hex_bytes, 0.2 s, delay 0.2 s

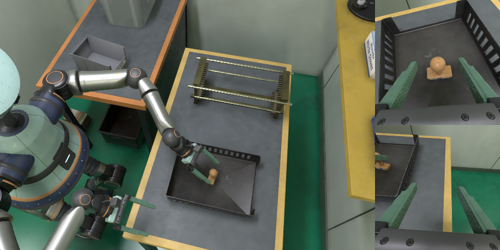R -137 973 219, 82 55 -14, -21 6 -98, 80. L 93 1050 426, 69 65 -31, -41 0 -91, 80. Camera 1886, 0 85 52, 100 0 0

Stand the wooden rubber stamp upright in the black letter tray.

8008008008008008000138667D662480080080000D
